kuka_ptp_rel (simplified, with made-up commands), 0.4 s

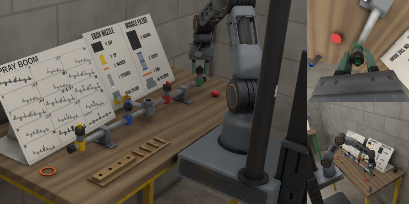R joints 41 28 98 0 55 -165, 416 -309 98, -1 0 -100, 83 56 -1, 37. Torso joints 465. Base. Camera -529 1365 798, 52 -75 -41, -81 -59 5

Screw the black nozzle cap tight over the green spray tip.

PTP_REL {A1 0.00, A2 0.01, A3 0.00, A4 -0.01, A5 -0.01, A6 -0.08}
GRIP(0.0)
